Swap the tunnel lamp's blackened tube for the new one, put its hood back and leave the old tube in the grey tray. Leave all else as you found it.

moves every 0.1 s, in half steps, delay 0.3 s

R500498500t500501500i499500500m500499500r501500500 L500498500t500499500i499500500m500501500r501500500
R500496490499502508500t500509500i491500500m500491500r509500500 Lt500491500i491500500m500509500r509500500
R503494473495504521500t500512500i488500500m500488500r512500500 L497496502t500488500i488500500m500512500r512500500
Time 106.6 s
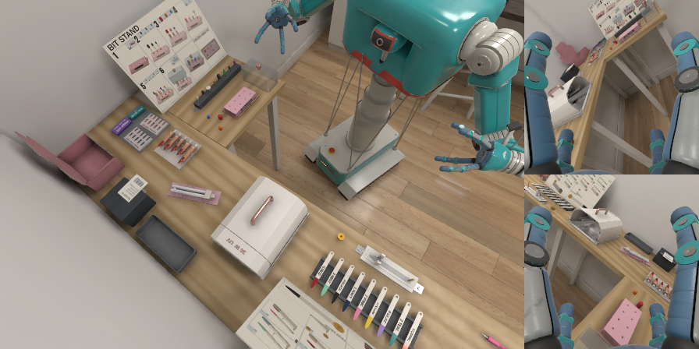C564 R498649457486507401406531515126t500427623i572500623m500572623r428500623e528694558 L616664344411507545545492589126t500573623i573500623m500427623r427500623e682705374

R505496464494504529500t500511500i489500500m500489500r511500500 L495496504500498497500t500489500i489500500m500511500r511500500
R506500461493504535500t500508499i490500499m500490499r510500499 L492496503t500492500i489500500m500511500r511500500
R509502458495504541500t500506500i489500500m500489500r511500500 L489494506499498496500t500494500i489500500m500511500r511500500
R512502459494506546500t500505500i489500500m500489500r511500500 L486490508500498493500t500495500i489500500m500511500r511500500
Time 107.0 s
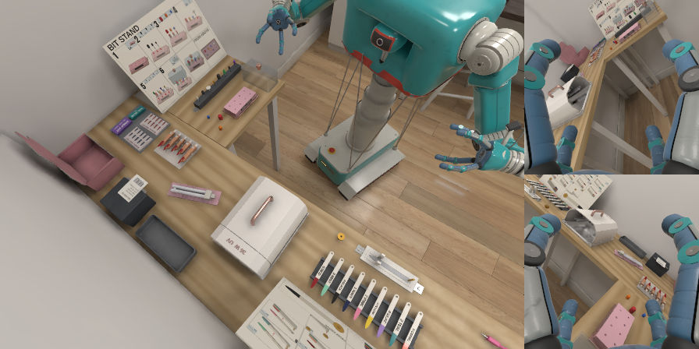C564 R499648452483503401403519517109t500439623i561500624m500561624r439500624e527696554 L616664344411508545544492589109t500562623i562500623m500438623r438500623e682705374

R516500461495506554500t500506500i488500500m500488500r512500500 L482490509501498492500t500495500i489500500m500511500r511500500
R520498463496506558500t500507500i489500500m500489500r511500500 L478490511500496490500t500494500i489500500m500511500r511500500
R521500465497506564500t500508500i489500500m500489500r511500500 L475488513501494487500t500492500i489500500m500511500r511500500
R525500467498506571500t500508500i488500500m500488500r512500500 L471486514501494484500t500492500i488500500m500512500r512500500
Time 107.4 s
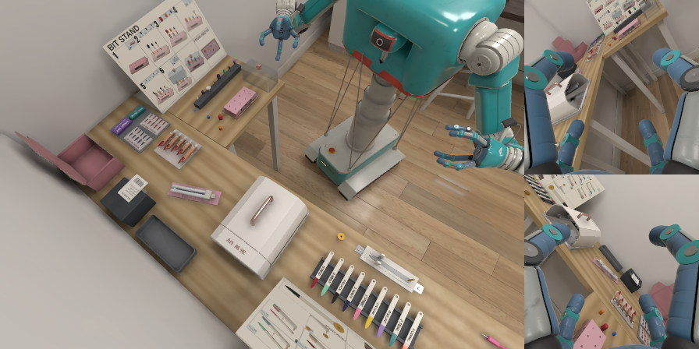C564 R501649443480493402403485520090t500446623i549500623m500549623r451500623e528700547 L612663345411512543542490590090t500555624i549500623m500451623r451500623e682704372

R526500471499506576500t500508500i488500500m500488500r512500500 L467486517501494482500t500491500i488500500m500512500r512500500
R527498473499506580500t500508500i488500500m500488500r512500500 L465484516503492480500t500492500i488500500m500512500r512500500
R528498477500508587500t500512500i489500500m500489500r511500500 L465484516503492480500t500489500i487500500m500513500r513500500
R527500480499508593500t500512500i494500500m500494500r506500500 L467484517503492478500t500488500i494500500m500506500r506500500
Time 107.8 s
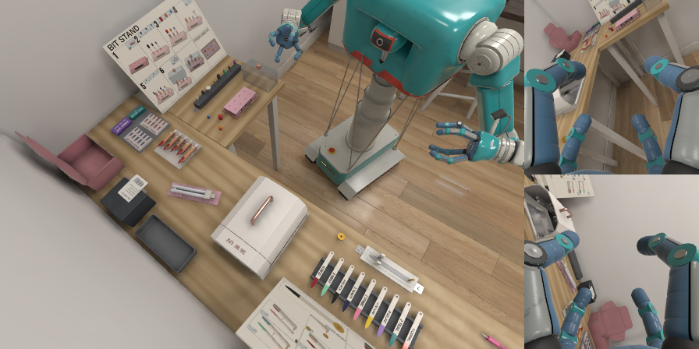C564 R506649435483482403425439525067t500455623i536500624m500536624r464500624e527700546 L606661348411523539537484592068t500545624i537500624m500463624r463500624e683701368

R525502484498508596500t500512500i495500500m500495500r505500500 L467486517503492478500t500487500i494500500m500506500r506500500
R522502486498508598500t500504499i493500498m500493498r507500498 L466486515503490478500t500487499i496500499m500504499r504500499
R521504487497508604500t500514495i477500490m500477490r523500490 L468486514503490478500t500495498i489500497m500511497r511500497
R520504490494506606500t500503499i497500499m500497499r503500499 L469484515505492479500t500486494i476500489m500524489r524500489
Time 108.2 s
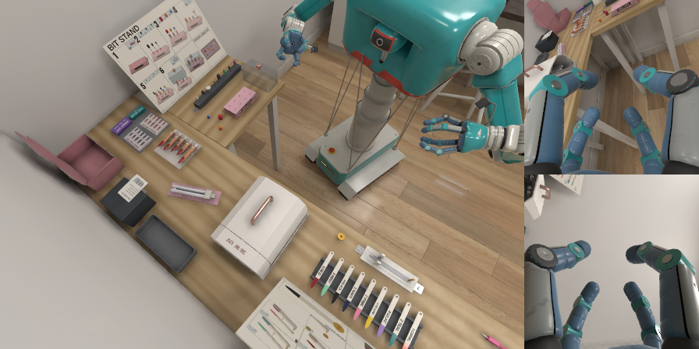C564 R512649431493473404482406528044t500469623i526500624m500526624r474500624e520693548 L598658351414537534527477593044t500532624i526500624m500474624r474500624e683695359

R517504493492506608500t500511497i488500495m500488495r512500495 L469486515505492479500t500496499i495500498m500505498r505500498
R512502496491506609500t500498502i512500504m500512504r488500504 L467486517506492478500t500489497i489500495m500511495r511500495
R509502498489502610500t500498502 L467486517506492478500t500504503i513500505m500487505r487500505
R506502498486500609500i511500504m500511504r489500504 L468486514506492478500
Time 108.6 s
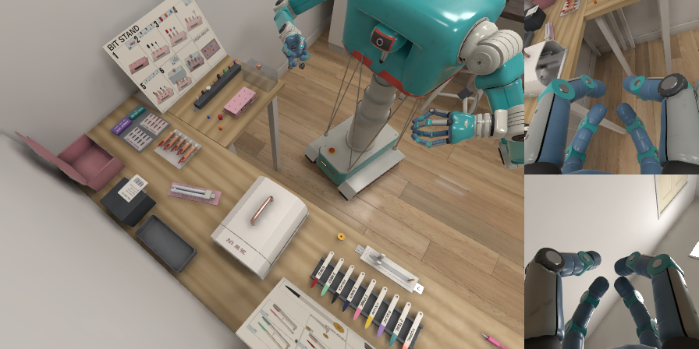C564 R517651428514472405565430530021t500479621i514500619m500514619r486500619e511681550 L590655354419552529514470594016t500519620i511500618m500489618r489500618e681684347

R505500496484498609500 L468486514506492478500i512500505m500488505r488500505
R503498498481494606500 L466486515506492478500
R502498499482490603500 L465486516506492478500
R502498499480488601500 L465486516507492480500
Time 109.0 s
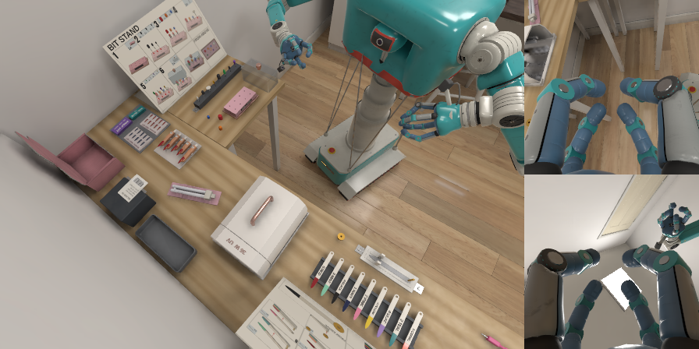C564 R518651428532480407594494534035t500476623i524500623m500524623r476500623e504670549 L584653357426562527504464593029t500522623i521500622m500479622r479500622e675671336

R502496499479484600500 L466486515509492481500
R503496498481478596500 L468486514507492482500
R503496498482476590500 L471486514505494484500
R504496495481472586500 L474488512505496486500
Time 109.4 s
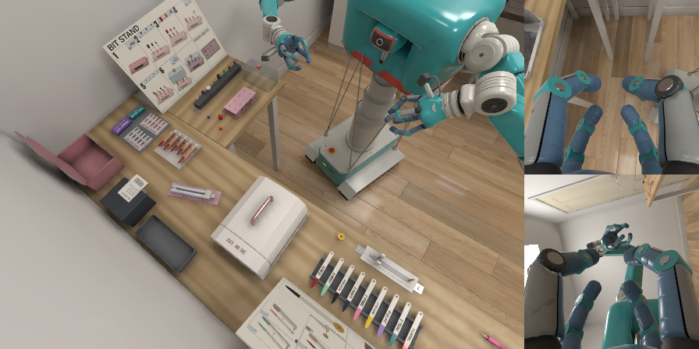C564 R519652427551503414559572537036t500475623i524500623m500524623r476500623e498661545 L575651360436573526490459591032t500523623i523500623m500477623r477500623e665657329

R505496494483470582500 L478490511504496489500
R508498494488468578500 L480490510502496493500
R510498493492468573500 L484490509502498496500
R511498492494466569500 L489492506502498496500
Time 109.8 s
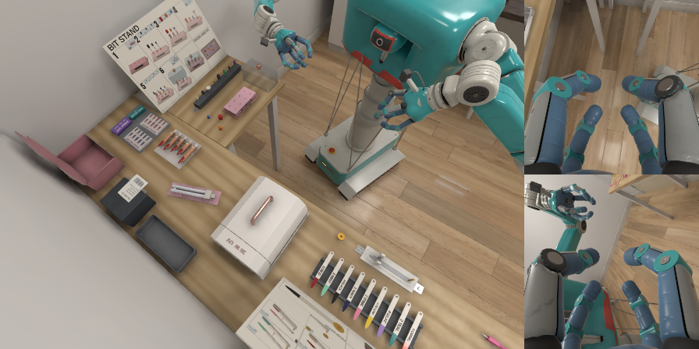C564 R520652426558529424495595532036t500475623i524500623m500524623r476500623e494654538 L569649363443578526483457589032t500523623i523500623m500477623r477500623e655650326

R510500490496466565500 L494496505
R510502490500468560500 L495496504502500499500
R511502492502468556500
R513500491504470552500
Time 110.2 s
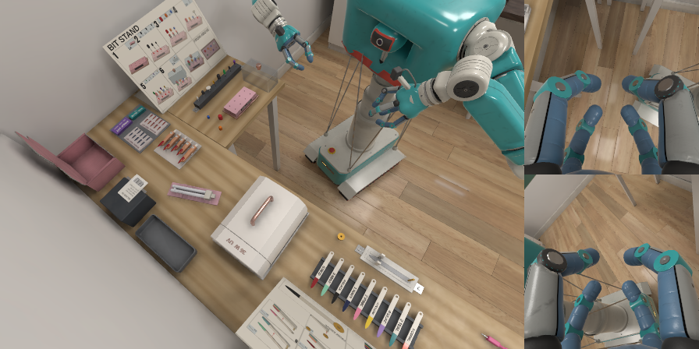C564 R522653425555553436447582522036t500475623i524500623m500524623r476500623e491645528 L567648364444579526481457588032t500523623i523500623m500477623r477500623e650648325

R510500490506474548500 L501496502
R510502490506476542500
R508500494505484531500
R503498498
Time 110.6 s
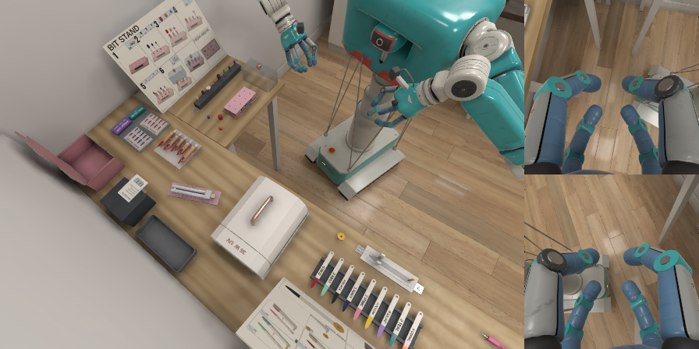C564 R523655422541576450414550507036t500475623i524500623m500524623r476500623e490636518 L566648364444579527481456588032t500523623i523500623m500477623r477500623e650648325

R501498502500498503500
L501498502
hold
hold
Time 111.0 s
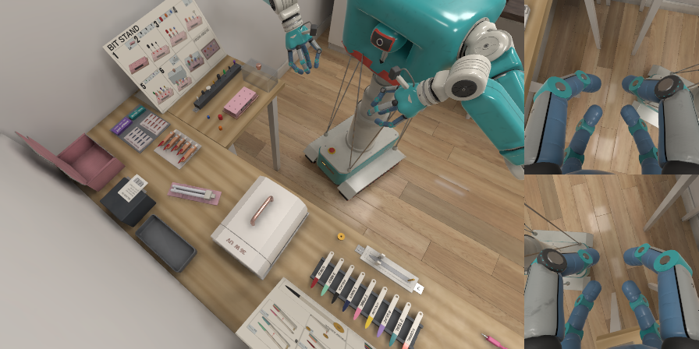C564 R524655422536581453409542502036t500475623i524500623m500524623r476500623e490633514 L566648364444579527481456588032t500523623i523500623m500477623r477500623e649648325

hold
R504494502 L502494503
hold
L503496500
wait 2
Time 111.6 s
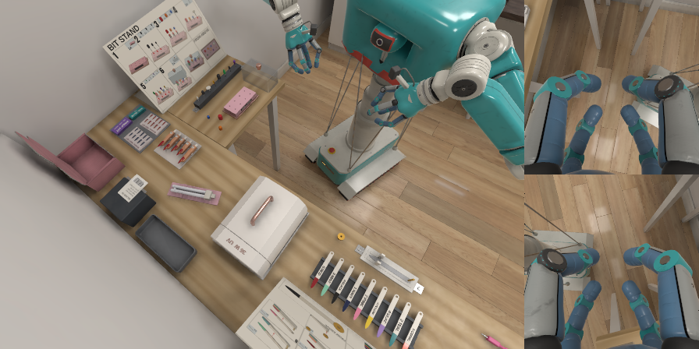C564 R524655422536581453409542502036t500475623i524500623m500524623r476500623e490633514 L567647364444579527481456588032t500523623i523500623m500477623r477500623e649648325

B501500501
B505500509
B513500523
B521501538
R499500496 L500500497 B529502551
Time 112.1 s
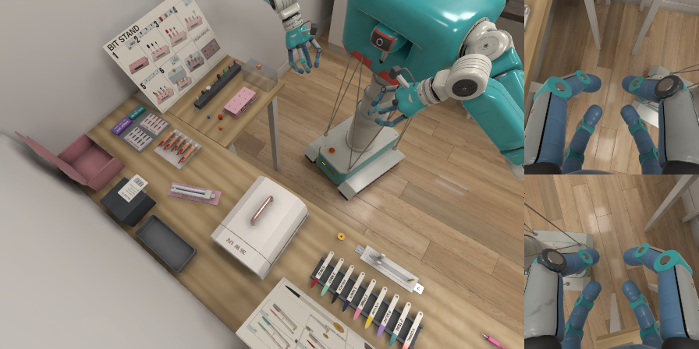C564 R524655421536581453409542502036t500475623i524500623m500524623r476500623e489633513 L567647364444579526480456588032t500523623i523500623m500477623r477500623e650648325

B535504560
B539506562
B542508561
B542510552
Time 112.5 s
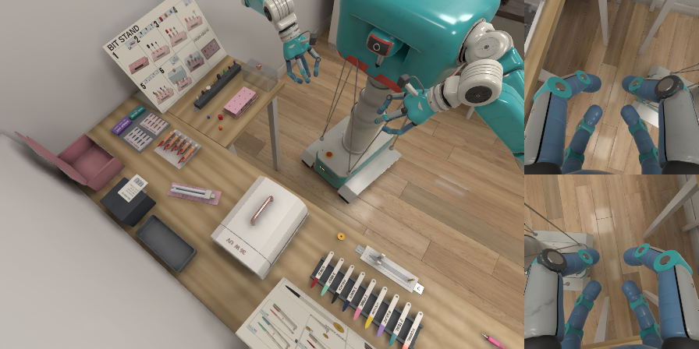C564 R522655400543581460410542488036t500475623i524500623m500524623r476500623e473633485 L574647350441579517467456584032t500523623i523500623m500477623r477500623e662648325

R500498500 L500498500 B539511546
B536513538
B530515528
B523516517
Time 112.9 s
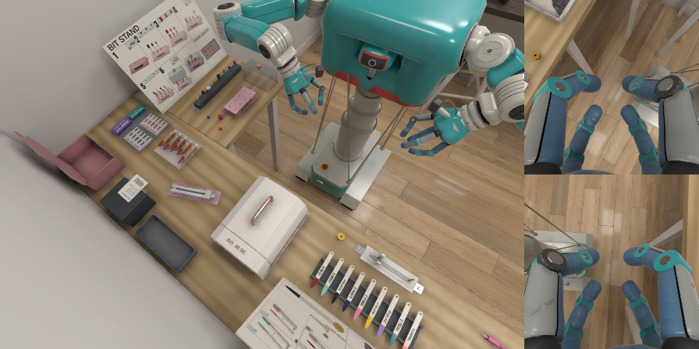C564 R524655373550581470414542469036t500475623i524500623m500524623r476500623e457633441 L585647334438579505450456575032t500523623i523500623m500477623r477500623e678648329

R500496507 L499496506 B515518503
R502494506 L501496504 B508519488
R501496504 L501496504 B508519480
B518518483
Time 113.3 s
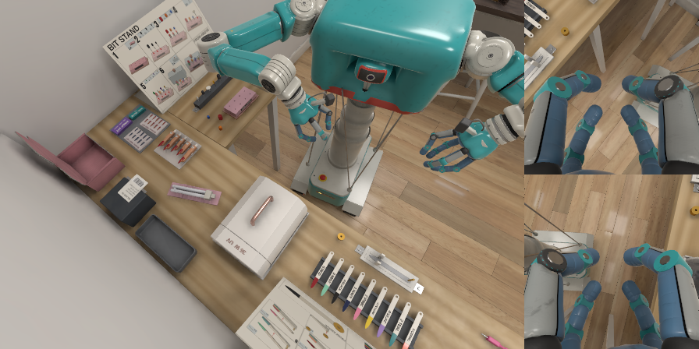C564 R528655354554581477420542458036t500475623i524500623m500524623r476500623e452633417 L593647324438579496440456567032t500523623i523500623m500477623r477500623e684648331

B531518475
B541516462
R496500498 B550514451
L500496503 B558512445
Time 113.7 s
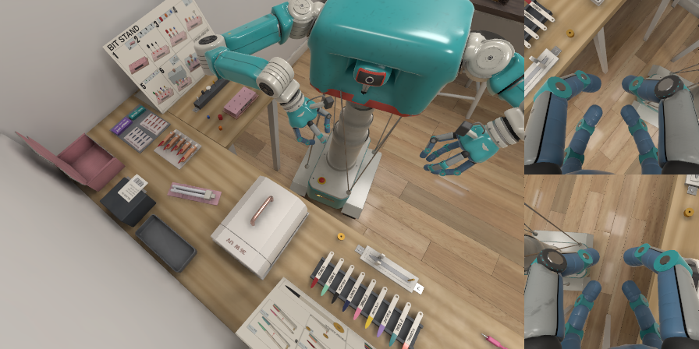C564 R525655350554581476419541458036t500475623i524500623m500524623r476500623e449633412 L590647320438578496441457568032t500523623i523500623m500477623r477500623e680648323

B564509442
B567507439
R498498501 B566505439
L501496504 B562503442
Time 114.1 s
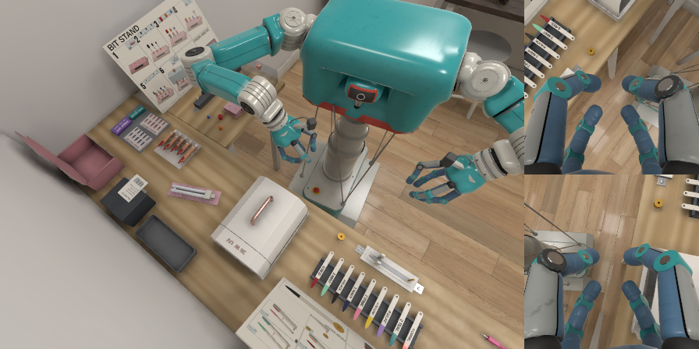C564 R510655334552581473417541463036t500475623i524500623m500524623r476500623e437633401 L573647300438579500445456571032t500523623i523500623m500477623r477500623e661648296

B556501450
B548499458
B538498468
B527497480
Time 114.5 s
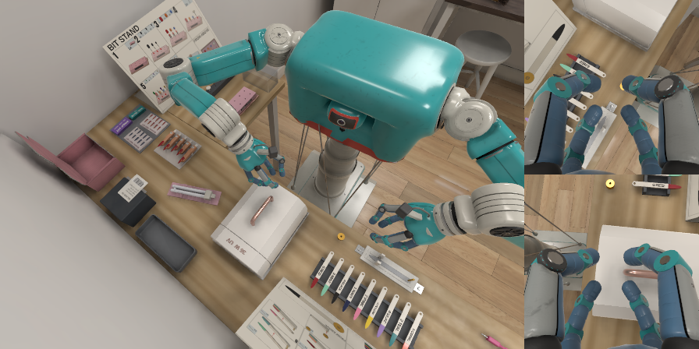C564 R487655319549581467413542473036t500475623i524500623m500524623r476500623e423633395 L546647278439579507453456577032t500523623i523500623m500477623r477500623e634648264

R505496504 B514496491
R504496502 L507496502
hold
hold
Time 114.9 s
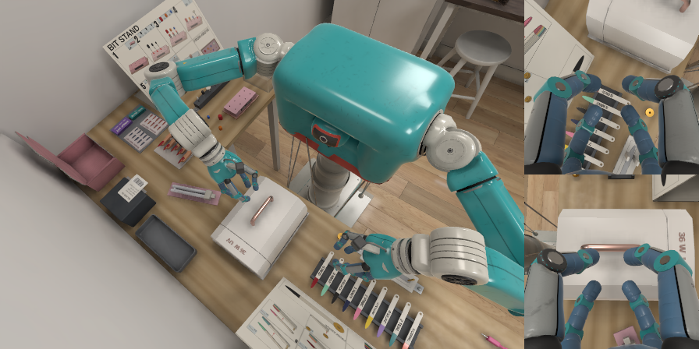C564 R473655313546581464411542480036t500475623i524500623m500524623r476500623e417633394 L528647267440579513460456580032t500523623i523500623m500477623r477500623e618648250

hold
hold
L502496503
hold
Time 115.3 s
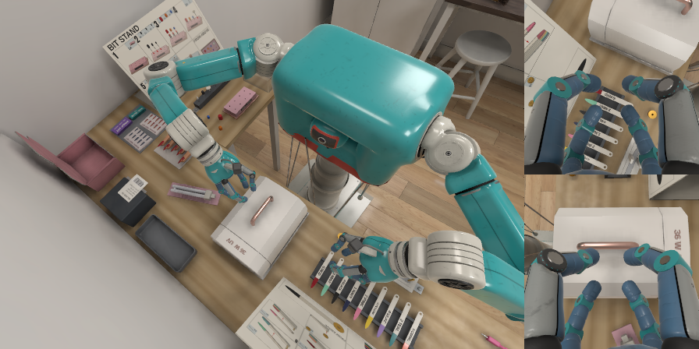C564 R473655313546581463411542480036t500475623i524500623m500524623r476500623e417633394 L528647267440579512460456580032t500523623i523500623m500477623r477500623e618648249

hold
hold
R507510500 B500500500
R515524497
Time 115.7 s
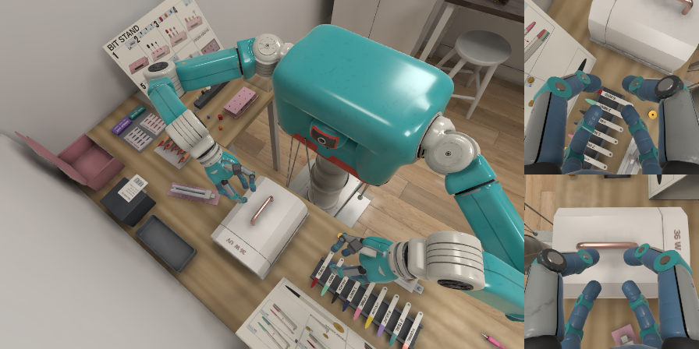C564 R473655312546581464411542480036t500475623i524500623m500524623r476500623e417633393 L529647267440579512460456580032t500523623i523500623m500477623r477500623e619648250

R524544492500498500500
R532558489
R530556490
R524542489
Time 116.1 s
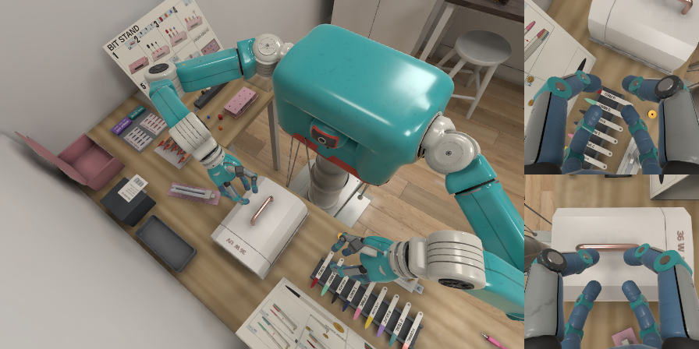C564 R475659312546581464411542480036t500475623i524500623m500524623r476500623e418636392 L529647267439579512460456580032t500523623i523500623m500477623r477500623e619648250

R520530490
R516522491
R509512496
hold
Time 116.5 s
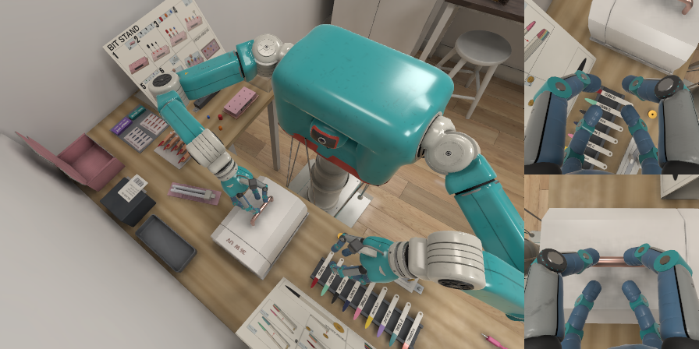C564 R481671309547581464412542479036t500475623i524500623m500524623r476500623e419642388 L529647267440579512459456580032t500523623i523500623m500477623r477500623e619648250

hold
hold
Rt500505500i495500500m500495500r505500500
hold
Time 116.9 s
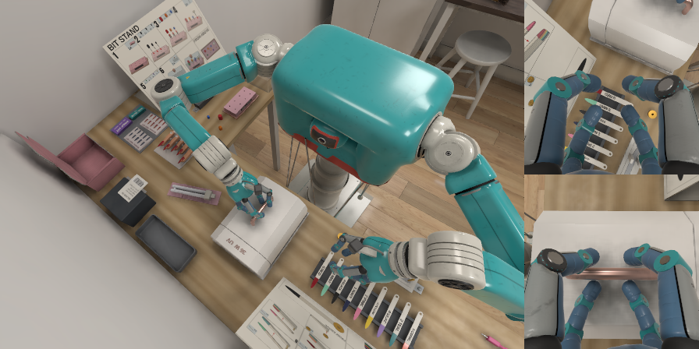C564 R483673308546581464411542479036t500475623i524500623m500524623r476500623e419643387 L529647267439579512460456580032t500523623i523500623m500477623r477500623e619648250

Rt500505500i495500500m500495500r505500500
Rt500505500i495500500m500495500r505500500
Rt500505500i495500500m500495500r505500500
Rt500505500i495500500m500495500r505500500
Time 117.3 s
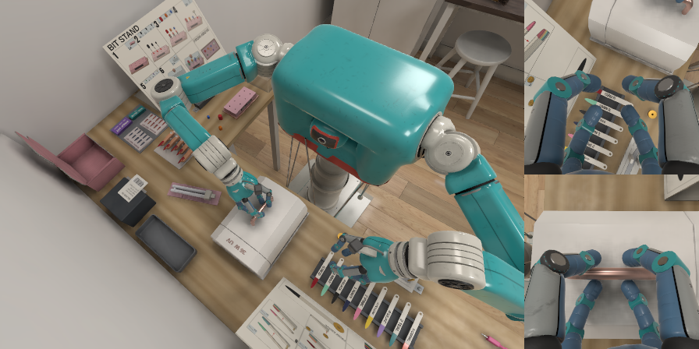C564 R483673308547581464411542479028t500479623i521500623m500521623r479500623e419643387 L529647267439579512460456580032t500523623i523500623m500477623r477500623e619648250

Rt500505500i494500500m500499500
Rt500501500i494500500r500500499
Rt500501499i498500499m500497499r502500499
Rt500507497i491500495m500488495r512500495
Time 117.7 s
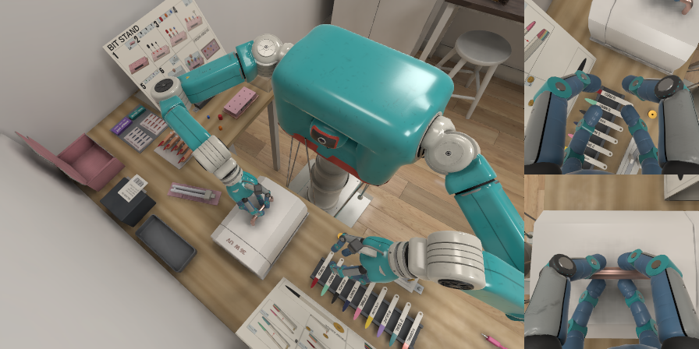C564 R483673308546581464411542479020t500484623i516500623m500517624r483500624e419643387 L529647267440579512460456580032t500523623i523500623m500477623r477500623e619648250

Rt500513493i484500490m500479489r520500490
Rt500516491i478500486m500475485r525500486
Rm500477486r523500486
hold
Rr522500487
hold
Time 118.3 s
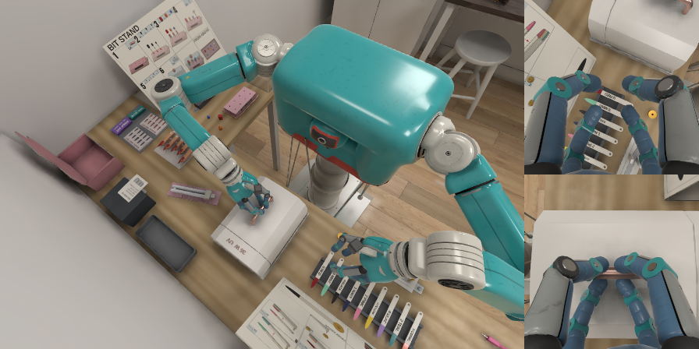C564 R483673308547581464411542479014t500487622i512500622m500515623r486500623e419643387 L529647267439579512460456580032t500523623i523500623m500477623r477500623e619648250

hold
hold
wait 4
R501486502
R502472503
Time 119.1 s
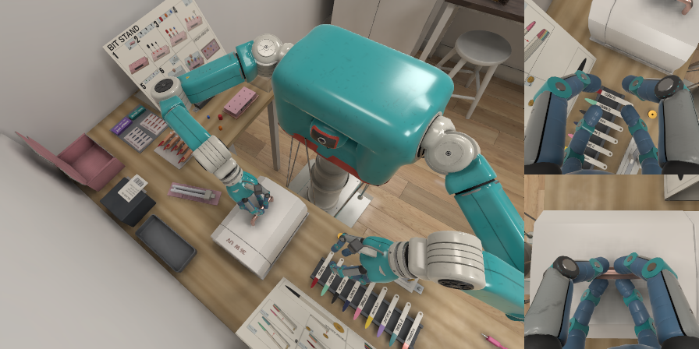C564 R483673308547581464411542479014t500487622i512500622m500515623r486500623e419643387 L529647267439579512460456580032t500523623i523500623m500477623r477500623e619648250

R502452506
R504432509
R507412510
R507396510
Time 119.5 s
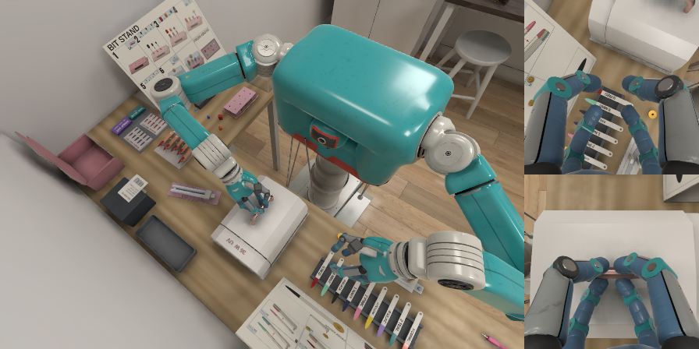C564 R483668308547581464412542479011t500489621i512500622m500514622r487500622e419640387 L529647267440579512460456580032t500523623i523500623m500477623r477500623e619648250

R504386512500498500500
R496388518500496500500
R474426552500492500500
R449468585500488500500e473494582
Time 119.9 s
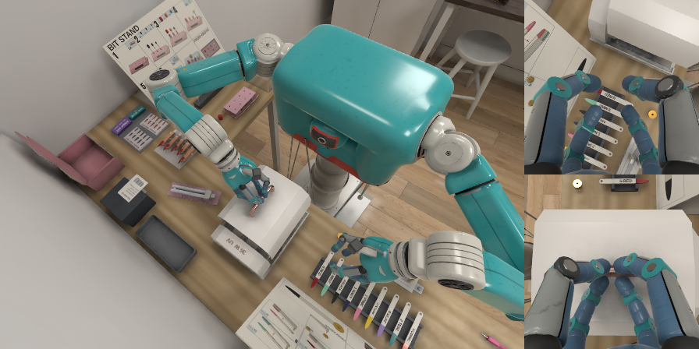C564 R484650310547581464412542479012t500489622i512500622m500514623r487500623e420628385 L529647267439579512460456580032t500523623i523500623m500477623r477500623e619648250

R437492603500484500500e470508604
R438496605500482500500
R439498602500482500500
R437498603500482500500
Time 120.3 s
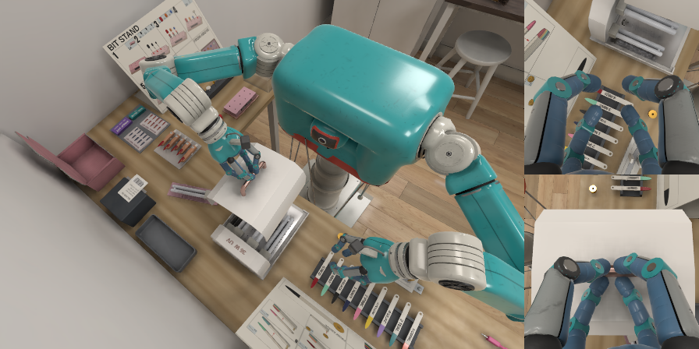C564 R474637326550581468414542471012t500489622i512500622m500514623r487500623e416625400 L529647267440579512460456580032t500523623i523500623m500477623r477500623e619648250

R436498605502482499500
R437502603503482500500
R441518598501480502500e520500607
R446540589500478500500e526500603
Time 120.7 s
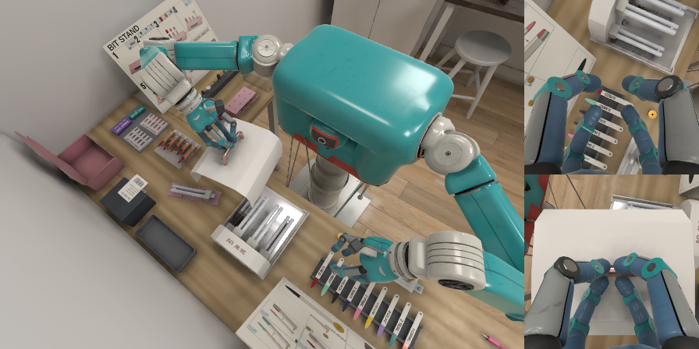C564 R463637346553581473417541462012t500489622i512500622m500514623r487500623e415628424 L529647267439579512460456580032t500523623i523500623m500477623r477500623e619648250

R462574563502480499500e523510578
R479598535502484499500
R492596516500490500500
R497580510501494502500
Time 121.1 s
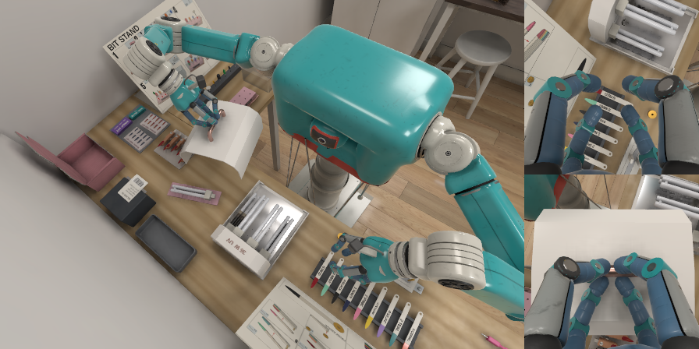C564 R450647367556581483425542449012t500489622i512500622m500514623r487500623e419629444 L529647267439579512460456580032t500523623i523500623m500477623r477500623e619648250

R499562506501496502500
R501552502
R500542500
R500532500
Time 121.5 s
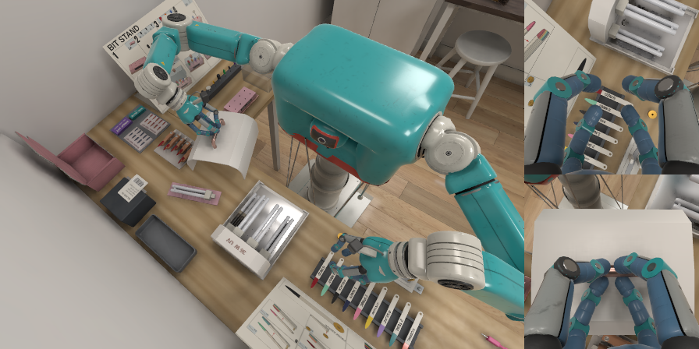C564 R449664370557581486428542445012t500489622i512500623m500514623r487500623e421634448 L529647267440579512460456580032t500523623i523500623m500477623r477500623e619648250

R501516502
hold
hold
hold
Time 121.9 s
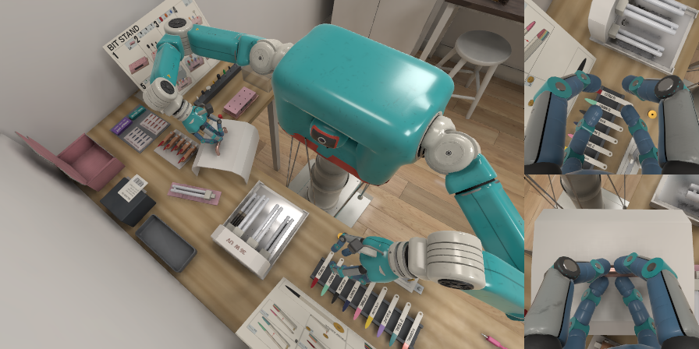C564 R448673370557581487428542445012t500489622i512500623m500514623r487500623e421638449 L529647267440579512460456580032t500523623i523500623m500477623r477500623e619648250

hold
R500500500
R500504500
R501504502
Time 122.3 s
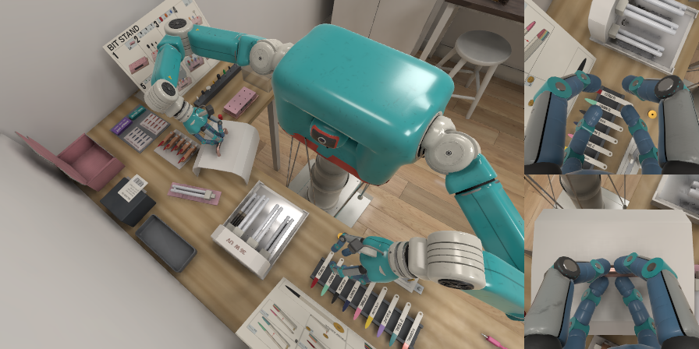C564 R449673370557581487428542445012t500489622i512500623m500514623r487500623e421637449 L529647267439579512460456580032t500523623i523500623m500477623r477500623e619648250

R501502502
R501504502
R501504502
R501496502
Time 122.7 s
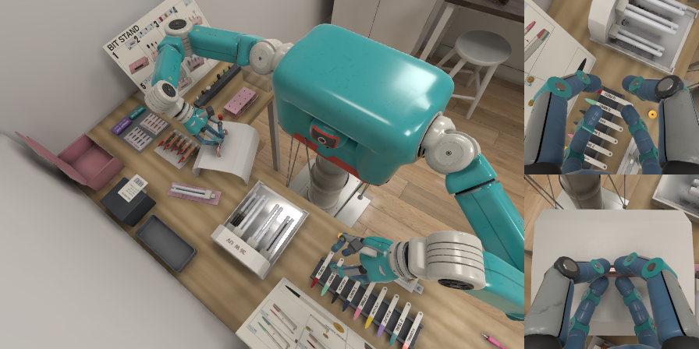C564 R448674370557581487428542445012t500489622i512500623m500514623r487500623e421638449 L529647267439579512460456580032t500523623i523500623m500477623r477500623e619648250

hold
hold
hold
hold
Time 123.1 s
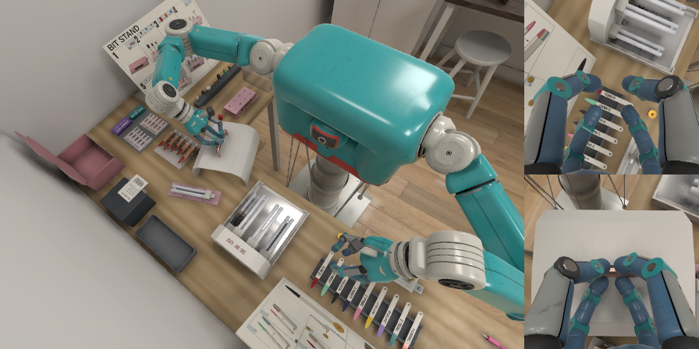C564 R448675370557581487428541445012t500489622i512500623m500514623r487500623e421638449 L529647267440579512460456580032t500523623i523500623m500477623r477500623e619648250

hold
L486502505t500498500i497500500m500503500r503500500
R501498502t500508495i484500490m500483490r516500490 L470506510499500498500t500496500i495500500m500505500r505500500
Rt500499499i497500496m500495496r504500496 L440512517499500496500t500496500
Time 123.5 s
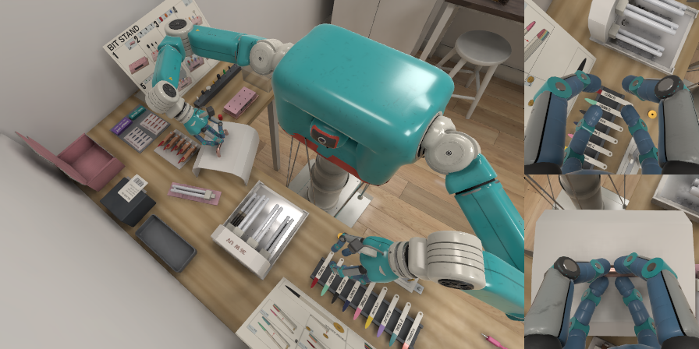C564 R449675370557581487428541445012t500489622i512500623m500514623r487500623e421638449 L529647267439579512460456580032t500523623i523500623m500477623r477500623e619648250

R498496501t500490501i508500500m500506500r493500500 L417520522498502494500t500493497i489500495m500511495r511500495
R490486503t500488502i510500501m500509501r490500501 L399526528498502494500t500498501i499500500m500501500r501500500
R482470503t500488502i511500502m500510501r489500501 L391528531498502491500t500494498i490500496m500510496r510500496
R471452494500502500500t500495501i506500501m500506501r494500501 L388528530498500491500t500490495i485500492m500515492r515500492
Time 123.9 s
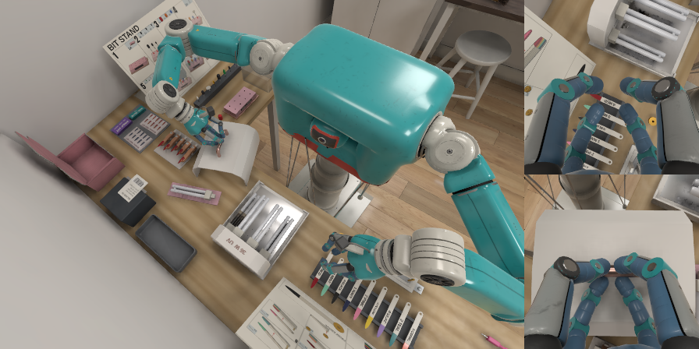C564 R449675370557581487428541445013t500488621i513500622m500514622r486500622e421638449 L519650270441580512459458581024t500519623i519500623m500481623r481500623e605648247

R466442478500504500500t500499500m500502500r498500500 L388528530497500492500t500502501i503500502m500497502r497500502
R486458441499510498500t500501500 L387528529497502492500i508500504m500492504r492500504
R509482404499518496500 L390528529497502492500
R523496386498524494500 L396532527497500492500
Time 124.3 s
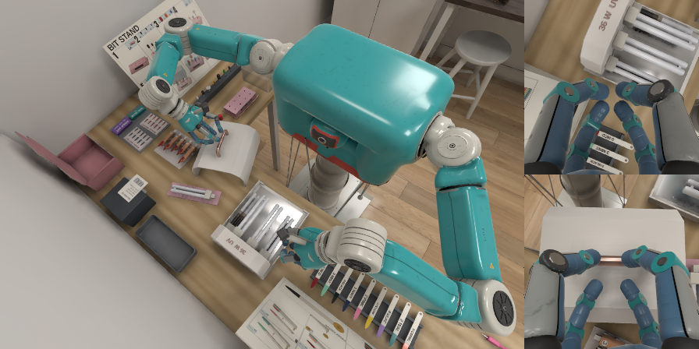C564 R444667369557581486427542446034t500476623i523500623m500523623r477500623e420636446 L495657276447584512457461581004t500510619i507500618m500492618r493500618e579648249

R529502384496528495500 L408534523498500494500
R530510386496530495500 L436536517
R528522390496530495500 L464538512500500500500i501500500m500499500r499500500
R524548411495528496500e503532453 L484538505
